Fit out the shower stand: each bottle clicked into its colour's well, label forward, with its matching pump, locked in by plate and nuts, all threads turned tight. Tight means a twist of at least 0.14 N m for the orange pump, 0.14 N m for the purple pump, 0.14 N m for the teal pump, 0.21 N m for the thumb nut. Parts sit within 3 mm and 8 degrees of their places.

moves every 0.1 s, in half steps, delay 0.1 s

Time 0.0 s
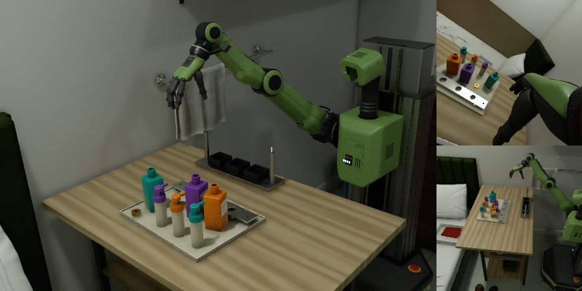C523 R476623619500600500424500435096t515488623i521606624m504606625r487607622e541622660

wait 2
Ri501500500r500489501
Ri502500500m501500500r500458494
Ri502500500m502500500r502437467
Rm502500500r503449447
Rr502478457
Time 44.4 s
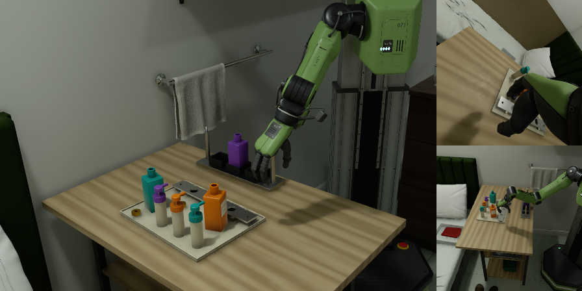C523 R534649539506596526419520446063t515508624i523585625m507586625r490540566e554632607

B500500548
R498500501 B500500539
R498500501500502500500 B500500530
B500500519
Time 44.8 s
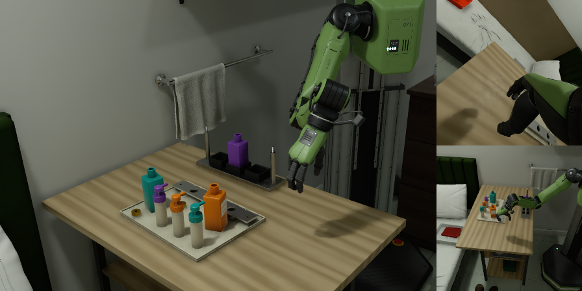C523 R552649526503596527426520435063t515508624i523585625m507586625r490540566e564632595

B500500509
R498498501
hold
hold
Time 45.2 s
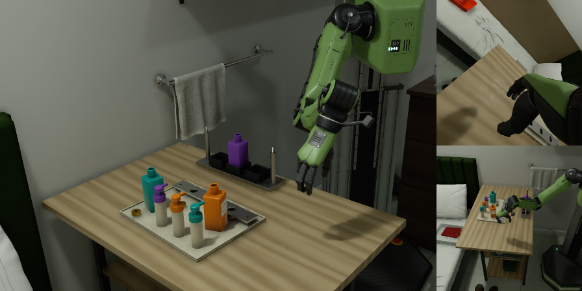C523 R555649524502596527427520434063t515508624i523585625m507586625r490540566e566632592

hold
R483500500497504503500
R460500501496510506500
R429500505495522509500
R407498509495536509500
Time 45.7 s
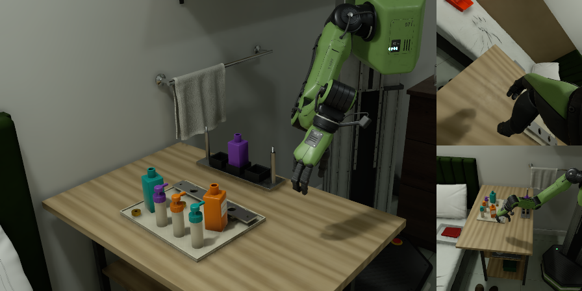C523 R551649524501597525425517436063t515508624i523585625m507586625r490540566e564631593

R391496518495548509500
R384492523493554509500
R382490528491558510500
R383490532488562509500
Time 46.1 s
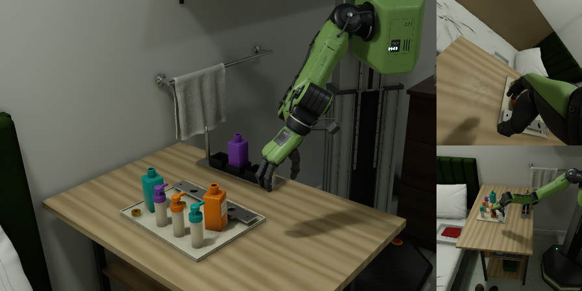C523 R530648527502598521408510462063t515508624i523585625m507586625r490540566e554626595

R385492535487564510500
R387496536485562510500
R395504538483560511500
R409512536482556509500
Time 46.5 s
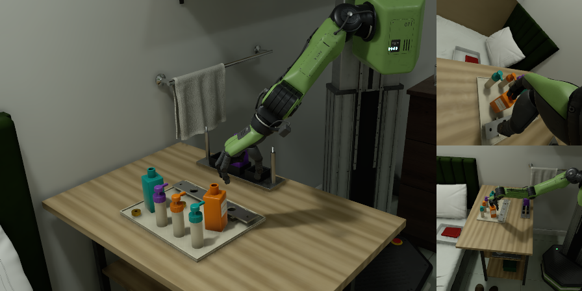C523 R506647533503599511400503505063t515508624i523585625m507586625r490540566e545618597

R436518528486544508500
R461520520491530504500
R483514511496516501500
hold
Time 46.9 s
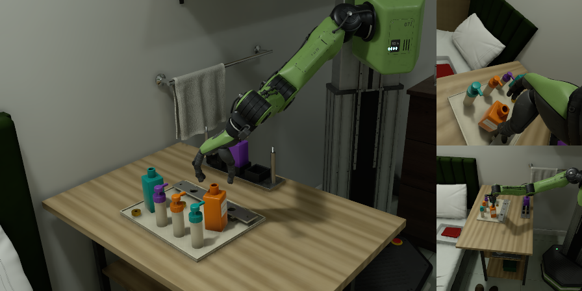C523 R491650538500600500407500537063t515508624i523585625m507586625r490540566e542614597

hold
hold
hold
hold
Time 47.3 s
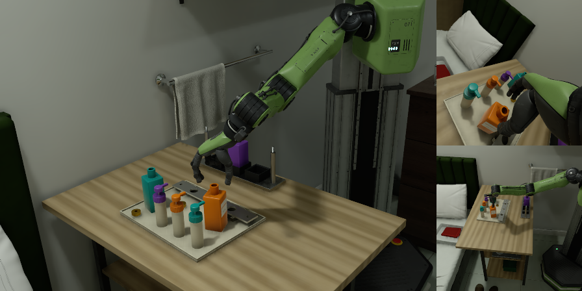C523 R491651539500600500408500539063t515508624i523585625m507586625r490540566e541614597

R504500499
hold
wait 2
R500508500
R500518500
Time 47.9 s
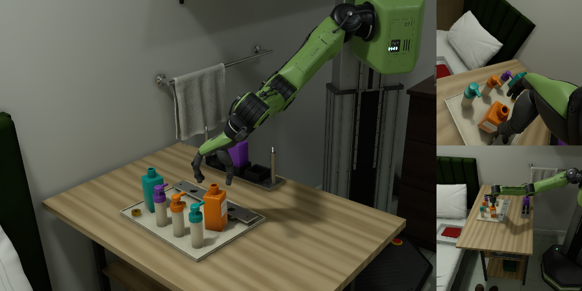C523 R491651538500600500408500539063t515508624i523585625m507586625r490540566e542614597

R502532499
R500542500500500500500
R500542500
R500536500498500501500
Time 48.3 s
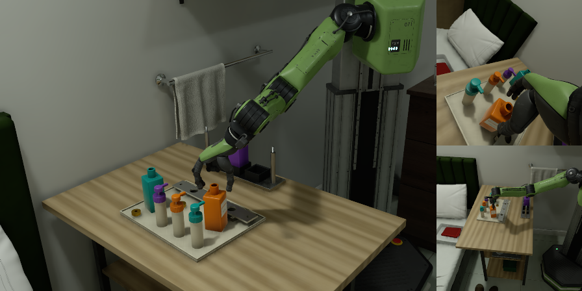C523 R491657538500600500408501539063t515508624i523585625m507586625r490540566e543616598

R502526499
R500520500
R500510500
hold
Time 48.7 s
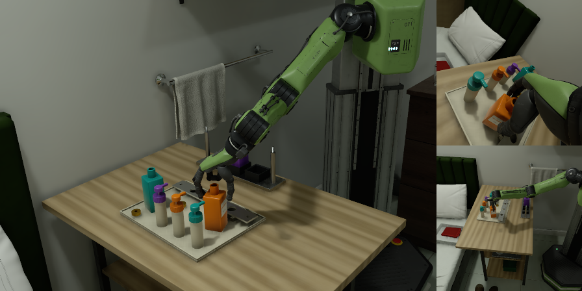C523 R491663538500600499408501539063t515508624i523585625m507586625r490540566e544618598

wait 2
Rt500509500i500492500m500492500
Rt500513500i500488500m500488500
Rt500512500i500488500m500488500
Rt500505500i500498500m500498500
